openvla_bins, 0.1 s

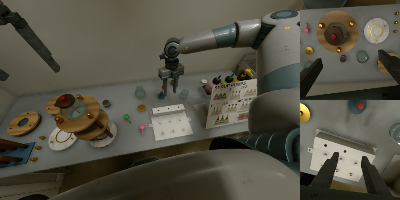R 124 -48 655, 8 73 68, 94 -29 20, 52. L -354 -85 309, 0 57 82, -97 21 -15, 128. Base. Head -15 55. Camera 1487, 0 -57 -82

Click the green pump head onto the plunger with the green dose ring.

110 135 129 126 130 130 103 128 128 128 128 128 128 255 128 128 128 128 128
